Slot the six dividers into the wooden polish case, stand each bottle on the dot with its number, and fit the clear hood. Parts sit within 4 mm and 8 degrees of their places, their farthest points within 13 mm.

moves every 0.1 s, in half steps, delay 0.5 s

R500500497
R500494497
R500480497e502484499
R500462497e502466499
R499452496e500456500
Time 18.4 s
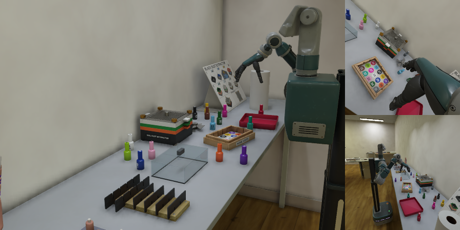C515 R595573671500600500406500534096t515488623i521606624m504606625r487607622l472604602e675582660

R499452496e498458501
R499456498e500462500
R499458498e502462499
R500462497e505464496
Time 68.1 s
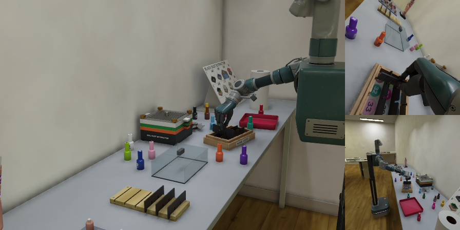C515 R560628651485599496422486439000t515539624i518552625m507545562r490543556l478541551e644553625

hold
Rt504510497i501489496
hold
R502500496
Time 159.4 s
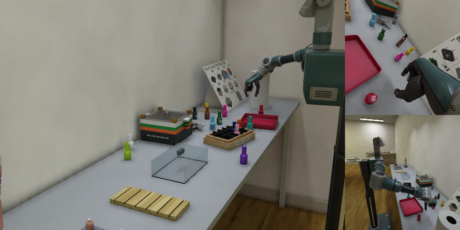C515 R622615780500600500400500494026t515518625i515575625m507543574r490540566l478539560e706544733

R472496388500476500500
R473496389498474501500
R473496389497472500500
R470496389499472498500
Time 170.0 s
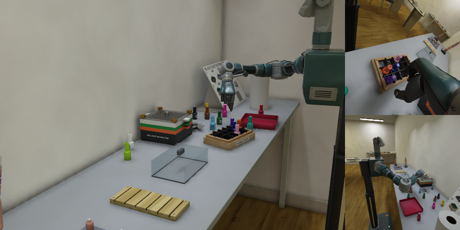C515 R575611695500600497490497401027t515518624i515576626m506543574r490540563l478540558e654568738

R489498554503538500500
R490498553501538502500
R489498551501538502500
R489498551502538499500
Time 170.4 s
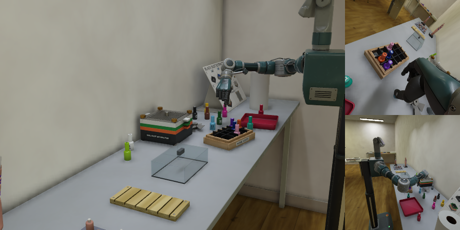C515 R572610710500600497462498407027t515518624i515576626m506543574r490540565l478540559e659566739

R489496549502538499500
R489496549501538502500
R489498549501538502500
R489498549502538499500
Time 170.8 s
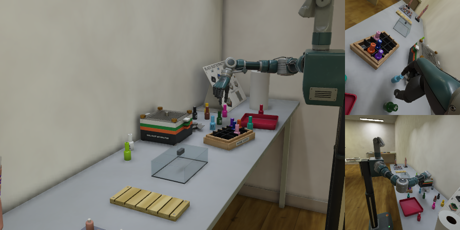C515 R569610721499600498441498419027t515518624i515576626m506543574r491540566l479539560e663565740

R489498549502538499500e501490502
R489498549502538499500
R489496549501538502500
R491498550501538502500
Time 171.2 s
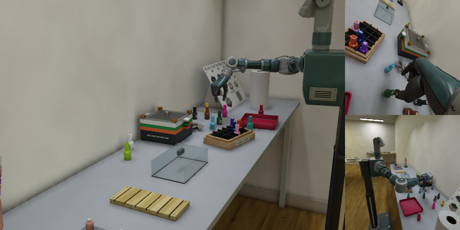C515 R566610732499600499421499439027t515518624i515576626m506543574r491540566l479539560e666564740

R491496550502538499500
R489496551502538499500
R487498553502538499500
R487498555500538500500
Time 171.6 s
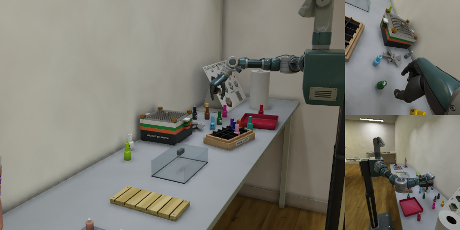C515 R563610744500600499406500467027t515518624i515576626m506543574r491540566l479539560e666562740

R488498557501538502500
R487496563503538500500
R487498565502538499500
R485504569502536499500
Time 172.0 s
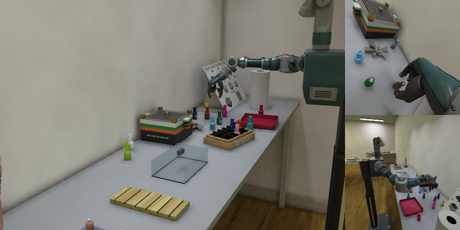C515 R561609755500600500400500491027t515518624i515576626m506543574r491540566l479539560e665562740

R484512571502534499500
R486530561502526499500e453506488
R491546544501518502500
R497546525501510502500
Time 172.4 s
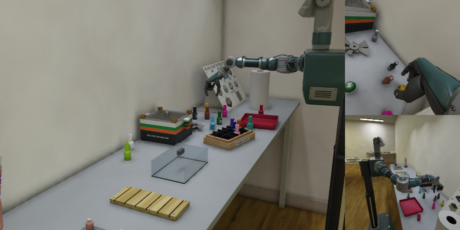C515 R558609768500600500402500519027t515518624i515576626m506543574r491540566l479539560e661562740

R502538509
R502520499503502500500
hold
hold
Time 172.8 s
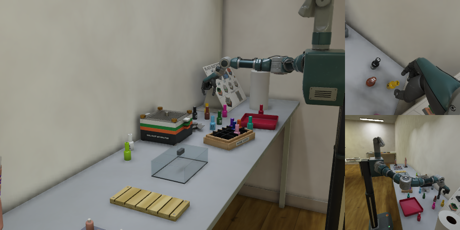C515 R554613783501600499409501542027t515518624i515576626m506543574r491540566l479539560e652563738

hold
hold
hold
hold
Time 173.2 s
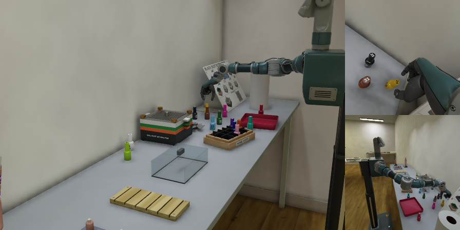C515 R553621787500600500412501547027t515518624i515576626m506543574r491540566l479539560e649566737

R501498494
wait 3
R497512502t500505500i500494500
R493528508
R494536505t500505500i500494500
